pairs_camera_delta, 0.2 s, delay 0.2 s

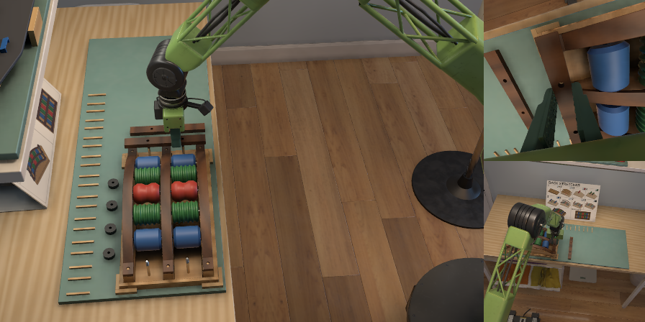R -163 -47 1596, -2 69 73, 9 73 -68, 23. Base. Camera 2001, 1 -68 -73

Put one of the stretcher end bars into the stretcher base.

position x=+0 y=+7 z=+7 grip=-10 | base forward=+0 left=+0 turn_left=+0.0
